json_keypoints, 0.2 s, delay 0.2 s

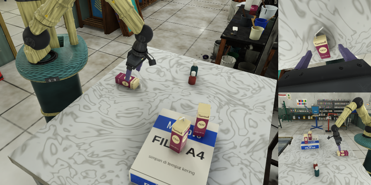R 234 411 90, -19 -18 -97, 70 -72 0, 88. Camera 1076 218 679, -75 20 -63, 26 97 0
{"arm": {"points": [256.4, 433.1, 205.9, 195.9, 450.4, 90.2, 271.4, 372.5, 90.0]}}

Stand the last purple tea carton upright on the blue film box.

{"arm": {"points": [241.3, 437.3, 187.2, 174.1, 448.0, 74.5, 250.4, 370.9, 73.9]}}
